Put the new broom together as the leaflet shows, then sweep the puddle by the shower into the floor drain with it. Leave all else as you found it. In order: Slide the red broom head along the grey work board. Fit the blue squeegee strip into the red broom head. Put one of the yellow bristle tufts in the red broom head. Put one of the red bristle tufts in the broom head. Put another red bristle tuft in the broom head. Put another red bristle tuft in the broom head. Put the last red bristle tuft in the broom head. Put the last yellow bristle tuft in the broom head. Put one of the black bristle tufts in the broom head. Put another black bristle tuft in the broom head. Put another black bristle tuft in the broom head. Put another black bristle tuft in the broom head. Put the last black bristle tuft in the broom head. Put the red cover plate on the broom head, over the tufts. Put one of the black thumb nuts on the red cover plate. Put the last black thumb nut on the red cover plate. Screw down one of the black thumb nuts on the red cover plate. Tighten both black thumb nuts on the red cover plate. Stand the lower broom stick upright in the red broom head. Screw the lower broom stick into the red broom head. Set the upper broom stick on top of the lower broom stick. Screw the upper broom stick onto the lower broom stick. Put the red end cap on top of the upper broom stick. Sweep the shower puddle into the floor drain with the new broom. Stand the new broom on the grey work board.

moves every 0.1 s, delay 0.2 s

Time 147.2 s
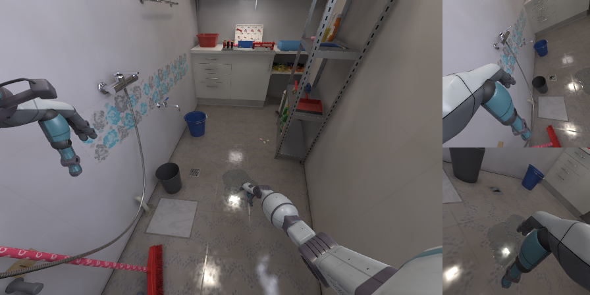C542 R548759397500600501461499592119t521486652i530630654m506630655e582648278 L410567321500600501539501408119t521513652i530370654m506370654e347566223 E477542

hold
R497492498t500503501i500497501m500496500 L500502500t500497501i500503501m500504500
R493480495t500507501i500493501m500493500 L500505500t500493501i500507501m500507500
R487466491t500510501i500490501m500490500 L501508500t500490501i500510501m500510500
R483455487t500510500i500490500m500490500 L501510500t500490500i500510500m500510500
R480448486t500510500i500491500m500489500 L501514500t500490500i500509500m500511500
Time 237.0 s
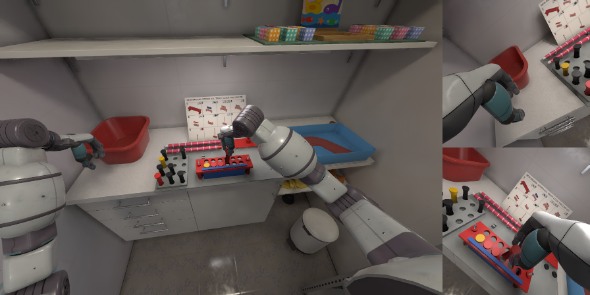C542 R508624381500600500466500594023t521533654i529576655m506575654e608621306 L367617357500600500513500401043t521474653i530411655m506410654e383640251 E492542

R499518502
R500525499
R501531499
R501533499e505508488
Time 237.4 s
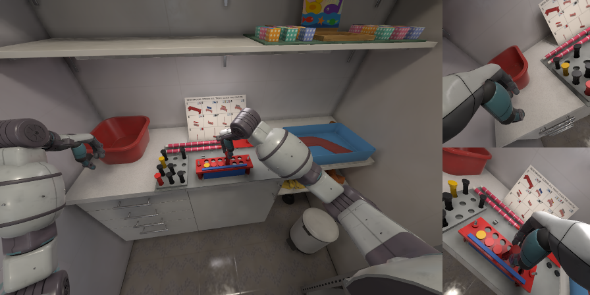C542 R508631381503600497467504594023t521533654i529576655m506575654e607622306 L367617357500600500513500401043t521474653i530411655m506410654e383640251 E492542

R500529500
R500517501
R500507500
hold
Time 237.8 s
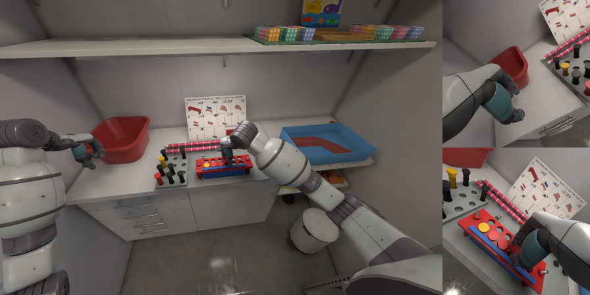C542 R508643381503600497467504594023t521533654i529576655m506575654e608626301 L367617357500600500513500401043t521474653i530411655m506410654e383640251 E492542

hold
hold
Rt501506499i500496499m500499500
Rt500501500i500499500m500499500
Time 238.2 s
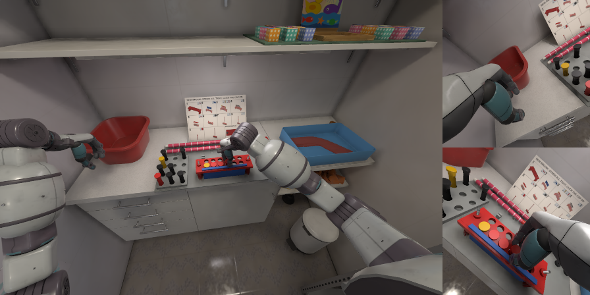C542 R508644381502600497467504594023t521533654i529576655m506575654e609626301 L367617357500600500513500401043t521474653i530411655m506410654e383640252 E492542

Rt500499500i500501500m500501500
hold
Rt500499500i500501500m500502500
Ri500501500
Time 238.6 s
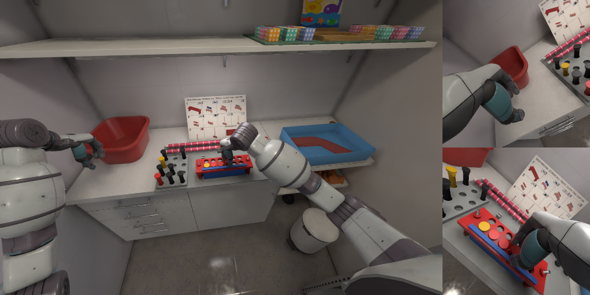C542 R508644381502600497467504594026t521531654i530578655m506576655e609626301 L367617357500600500513500401043t521474653i530411655m506410654e383640251 E492542

Rt500495500i500505500m500505500
Rt501493500i500510500m500510500
Rt501496500m500510500
Rt501500500
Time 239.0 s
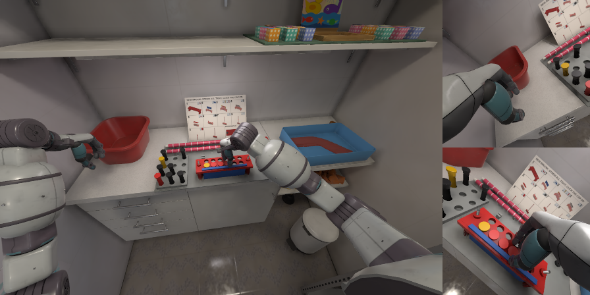C542 R508644381502600497467504594032t521528654i530581655m506580655e609626301 L367617357500600500513500401043t521474653i530411655m506410654e383640251 E492542

Rt500503500
hold
hold
hold
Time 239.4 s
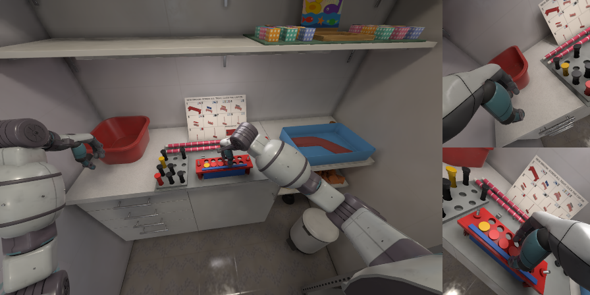C542 R508644381502600497467504594041t521527654i530589655m506588655e609626301 L367617357500600500513500401043t521474653i530411655m506410654e383640251 E492542

R498493500i500499500
R494481499500499500500
R481476496500496500500
R463482491500492500500
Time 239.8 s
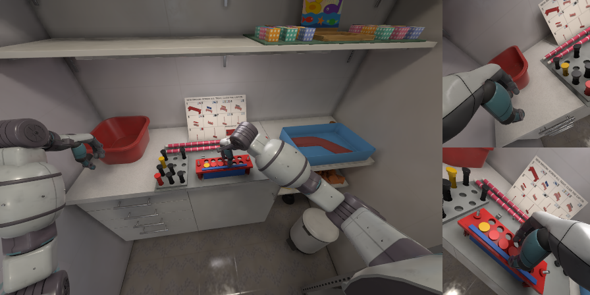C542 R507640381502600497466504594040t521528654i530588655m506588655e608625302 L367617357500600500513500401043t521474653i530411655m506410654e383640251 E492542

R449492487500489500500
R444497486501488501500
R444499486501488501500
R444500486501488501500
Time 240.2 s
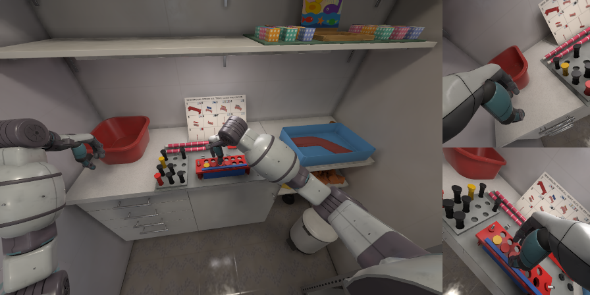C542 R490635377502600498454503589040t521528654i530588655m506588655e596626309 L367617357500600500513500401043t521474653i530411655m506410654e383640251 E492542

R445500486500488501500e464500514
R444500486500487501500
R444500486501487502500
R444501486501488502500
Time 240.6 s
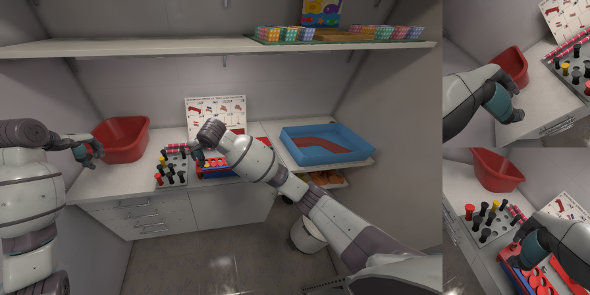C542 R467635371502600499439502579040t521528654i530588655m506588655e581626315 L367617358500600500513500401043t521474653i530411655m506410654e383640252 E492542

R445501486500489501500
R444500486500489501500
R444503486500491501500
R445506487501495501500
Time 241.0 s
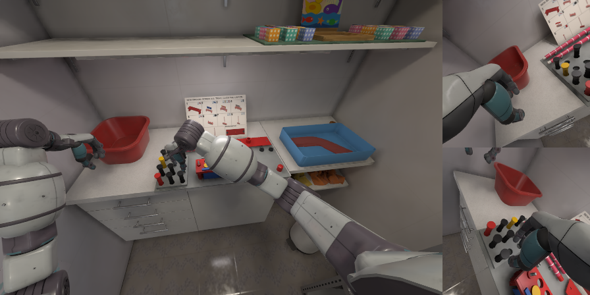C542 R447636367501600500428501570040t521528654i530588655m506588655e568627318 L367617357500600500513500401043t521474653i530411655m506410654e383640252 E492542

R450507488501498501500e462499502
R460506490
R475505494
R489502497500500501500
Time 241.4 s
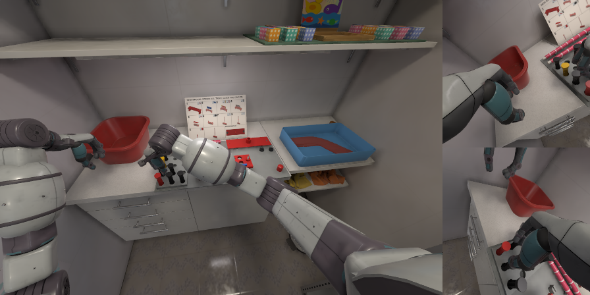C542 R426638361501600500424501565040t521528654i530588655m506588655e551626319 L367617357500600500513500401043t521474653i530411655m506410654e383640251 E492542

hold
hold
hold
R500509500
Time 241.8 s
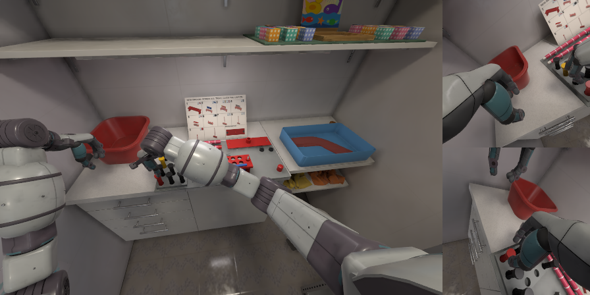C542 R421639360500600500424500565040t521528654i530588655m506588655e545626319 L367617357500600500513500401043t521474653i530411655m506410654e383640251 E492542

R501518501
R501524501
R501520501
R500512501
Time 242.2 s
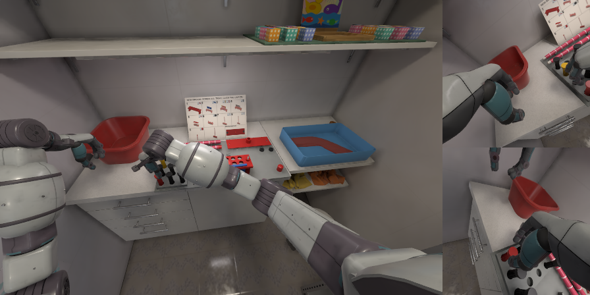C542 R422644360500600500424500565040t521528654i530588655m506588655e547628317 L367617357500600500513500401043t521474653i530411655m506410654e383640251 E492542

R501505500
R500501500
hold
hold
